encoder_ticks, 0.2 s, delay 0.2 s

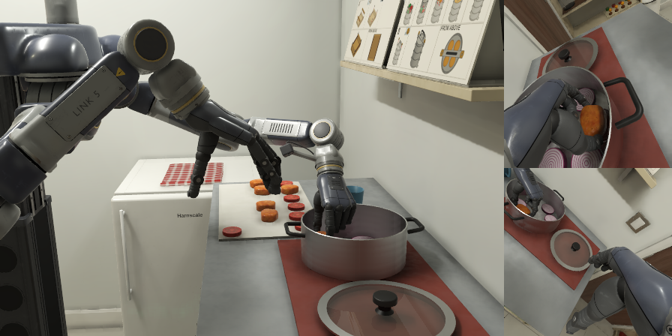R joints 94 76 -53 124 88 -92 14, 358 -333 271, 0 0 -100, 99 17 0, 96, tips 15 -12 123, 21 106 124, 4 106 125, -13 107 122, -28 104 102. L joints 11 65 -67 51 90 -71 -47, 551 -29 59, -17 -3 -98, -18 98 0, 33, tips 15 -13 124, 15 -78 125, 6 -44 67, -10 -41 59, -22 -41 54. Torso joints 654. Base. Camera 358 -1072 490, 4 97 -25, 100 -5 -2
3117,2917,1441,3455,3050,1001,2212,96,15,-12,123,21,106,124,4,106,125,-13,107,122,-28,104,102,2168,2791,1289,2624,3073,1236,1512,33,15,-13,124,15,-78,125,6,-44,67,-10,-41,59,-22,-41,54,654,0,0,2048

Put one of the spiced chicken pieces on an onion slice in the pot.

3117,2917,1441,3455,3050,1001,2212,96,15,-12,123,21,106,124,4,106,125,-13,107,122,-28,104,102,2164,2771,1288,2611,3066,1252,1493,31,15,-14,124,15,-78,125,6,-44,66,-10,-41,59,-21,-40,54,654,0,0,2048
